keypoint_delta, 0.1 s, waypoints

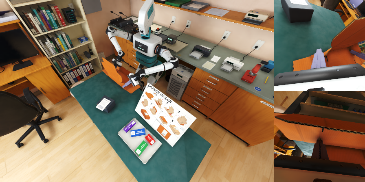R -316 900 1029, -49 73 -48, 69 0 -72, 2. L -150 877 798, -71 70 1, -48 -50 72, 0. Base. Camera 920, -1 77 64, 100 2 0

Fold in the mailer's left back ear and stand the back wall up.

R498505499507503499500503505 L490493581526521448531512446 B500500500
